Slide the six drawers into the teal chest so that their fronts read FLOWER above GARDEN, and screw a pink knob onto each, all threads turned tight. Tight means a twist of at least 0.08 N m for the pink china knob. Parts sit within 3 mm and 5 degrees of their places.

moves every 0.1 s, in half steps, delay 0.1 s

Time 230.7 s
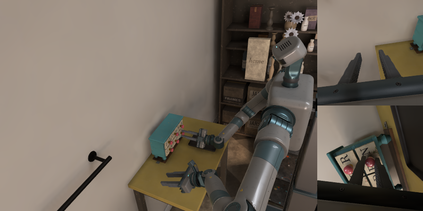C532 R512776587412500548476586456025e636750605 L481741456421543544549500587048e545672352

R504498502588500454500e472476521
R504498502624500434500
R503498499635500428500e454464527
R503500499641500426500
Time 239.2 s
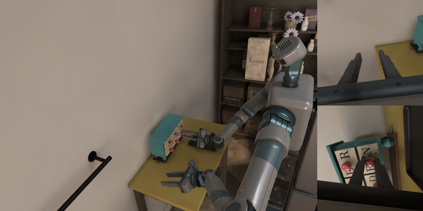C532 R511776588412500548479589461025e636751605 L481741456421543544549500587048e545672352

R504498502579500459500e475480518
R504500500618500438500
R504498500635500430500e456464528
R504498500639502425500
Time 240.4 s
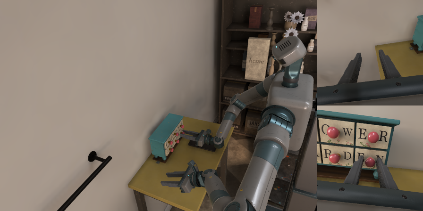C532 R511776588412500547547481586037e616734614 L481741456421543544549500587048e545671352

R503498503641502426500
R503498503641502426500e435448500
R502498501641502426500
R502496501641500424500
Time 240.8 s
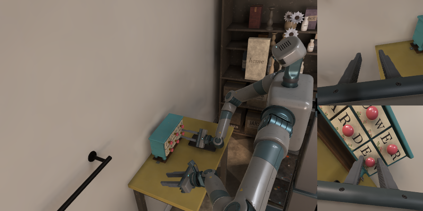C532 R512776588412499547523412542037e606726615 L481741456421543544549500587048e545671352

R502496501635502428500
R503496503599502448500
R502498501547500474481e471480491
R501498503478500511500
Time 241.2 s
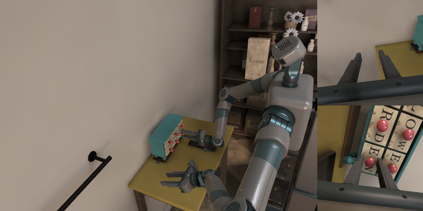C532 R511776588412499548488404476037e598720613 L481741456421543544549500587048e545671352

R502500501421500541500
R501498503382500562500e555546509
R503498503367500571500
R501498503362500573492
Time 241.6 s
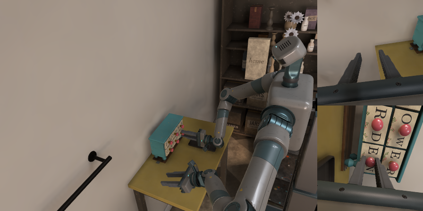C532 R511776588412500548509402516025e605726614 L481741456421543544549500587048e545671352

R501498503362500573500e560548501
R501498503359500574500
R501498503359500574500e554542494
R501498503359500574500
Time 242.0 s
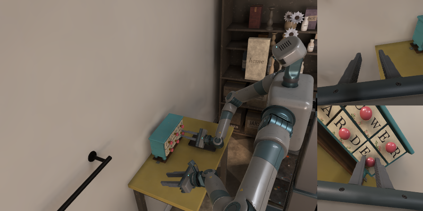C532 R511776588412500548542450576025e615734614 L481741456421543544549500587048e545671352

R501498503361500575500e550540488
R501498503361500575500
R501498503361500575500e545538484
R501498503359500574500
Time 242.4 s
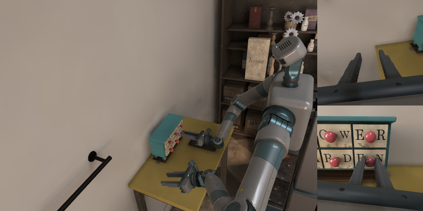C532 R511776588412500548545535582025e624740612 L481741456421543544549500587048e545671352

R501498503361500575500e542536481
R501498503372500569500
R501498503386500562500
R501498503397500555500e527524481
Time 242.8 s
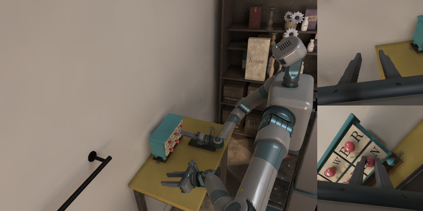C532 R511776588412500548517593531025e630746608 L481741456421543544549500587048e545672352

R501498503403500553500
R501498503403500551500
R501498503409500549500e521520480
R501500503434500536500
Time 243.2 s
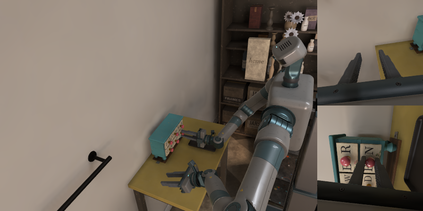C532 R511776588412500548488597478025e635750605 L481741456421543544549500587048e545672352

R502500501461500521500
hold
R502498501
hold
